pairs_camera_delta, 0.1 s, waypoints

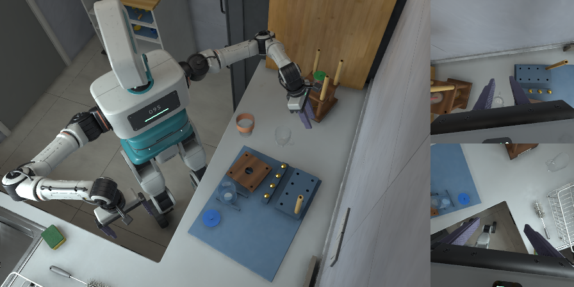R -284 270 1174, 10 54 84, -83 51 -23, 128. L 376 -90 1371, 45 60 66, -38 80 -47, 42. Base. Camera 2198, -10 -54 -84

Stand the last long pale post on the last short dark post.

R: position x=+0 y=+1 z=+0 rotation rx=+0.1 ry=+0.0 rz=+0.0 | L: position x=-40 y=+122 z=-44 rotation rx=+2.0 ry=+7.5 rz=+14.3 | base forward=+0 left=+0 turn_left=+0.0
